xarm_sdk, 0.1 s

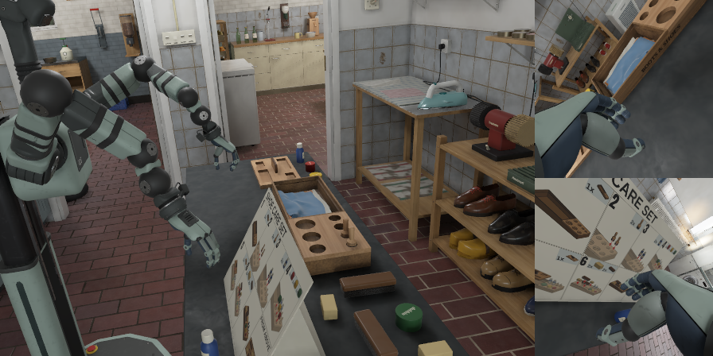R 449 -423 182, -1 1 -100, 74 -67 -1, 66, tips 12 0 104, 18 78 106, 3 78 105, -11 79 102. L 555 129 182, -21 1 -98, -98 4 21, 36, tips 13 -15 105, 18 -63 105, 4 -64 105, -11 -64 102. Base. Camera 484 -1305 728, 14 91 -39, 98 -18 -8
right.set_servo_cartesian([448.7, -423.3, 182.4, -179.5, -0.1, 47.7])
right.set_gripper_position(691)
right.move_thumb(12.2, -0.1, 104.3)
right.move_index(18.0, 78.0, 105.6)
right.move_middle(3.0, 78.1, 105.3)
right.move_ring(-10.6, 78.9, 102.3)
left.set_servo_cartesian([555.1, 129.4, 182.2, 168.0, 0.1, -92.1])
left.set_gripper_position(381)
left.move_thumb(12.7, -14.8, 104.6)
left.move_index(17.9, -63.2, 105.3)
left.move_middle(3.6, -63.9, 105.1)
left.move_ring(-10.7, -63.7, 102.3)
base.move(0.0, 0.0, 0.0)

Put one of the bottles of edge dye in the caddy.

right.set_servo_cartesian([444.5, -466.3, 181.2, -180.0, 0.1, 46.7])
right.set_gripper_position(689)
right.move_thumb(12.3, 0.6, 104.3)
right.move_index(18.0, 77.7, 105.6)
right.move_middle(3.1, 77.7, 105.3)
right.move_ring(-10.6, 78.2, 102.3)
left.set_servo_cartesian([555.2, 129.7, 182.2, 167.9, 0.0, -92.1])
left.set_gripper_position(383)
left.move_thumb(12.8, -14.6, 104.6)
left.move_index(17.9, -63.3, 105.3)
left.move_middle(3.7, -63.9, 105.1)
left.move_ring(-10.7, -63.7, 102.2)
